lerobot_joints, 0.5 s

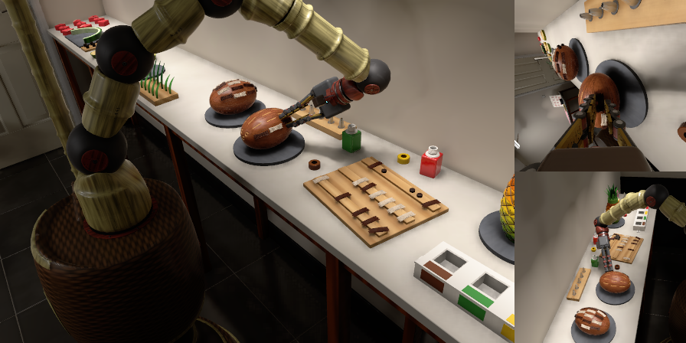R joints 13 30 23 78 36 94 -47, 550 49 950, -45 71 -55, 11 -56 -82, 18. Torso joints 129. Base. Camera 48 -921 1510, 30 77 -55, 90 -43 -11
{"j1.pos": 12.9, "j2.pos": 30.5, "j3.pos": 23.5, "j4.pos": 77.8, "j5.pos": 36.2, "j6.pos": 94.3, "j7.pos": -46.5, "grip.pos": 14, "t1.pos": 128.9, "forward.pos": 0.0, "left.pos": 0.0, "turn_left.pos": 0.0}

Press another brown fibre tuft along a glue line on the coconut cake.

{"j1.pos": 13.5, "j2.pos": 31.0, "j3.pos": 22.6, "j4.pos": 76.4, "j5.pos": 35.1, "j6.pos": 95.0, "j7.pos": -45.8, "grip.pos": 14, "t1.pos": 128.9, "forward.pos": 0.1, "left.pos": -0.1, "turn_left.pos": 0.0}
